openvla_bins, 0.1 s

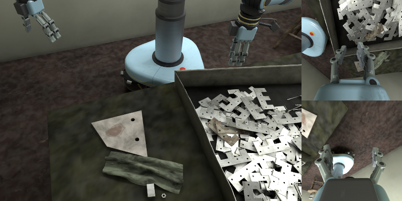R -393 -235 880, 0 67 74, -89 -34 30, 104. L 292 -145 857, -4 67 74, 0 74 -67, 33. Camera 782, 0 -67 -74

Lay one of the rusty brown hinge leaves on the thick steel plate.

128 127 128 128 128 128 255 126 133 121 127 144 144 80
